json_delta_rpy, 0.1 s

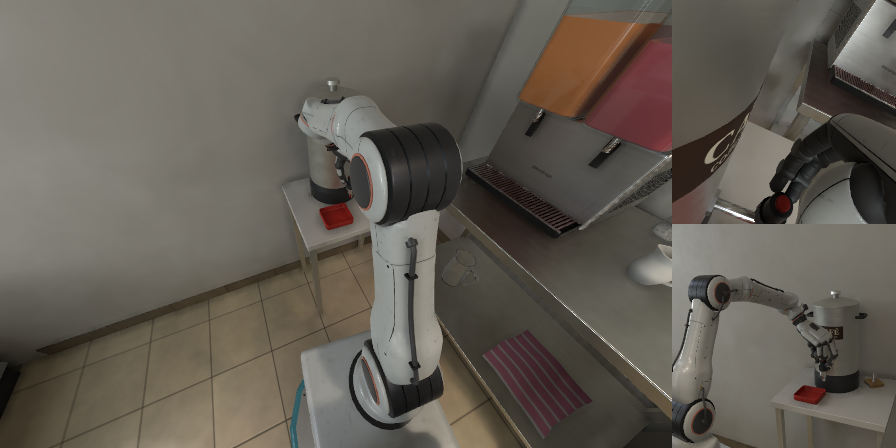R 660 -112 187, 15 2 -99, -1 -100 -3, 33, tips 21 39 177, 33 94 178, 9 93 178, -14 57 94, -30 55 85. Base. Camera 17 134 692, 64 -19 -74, -28 -96 0

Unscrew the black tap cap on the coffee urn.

{"arm": {"grip": 0.19}}
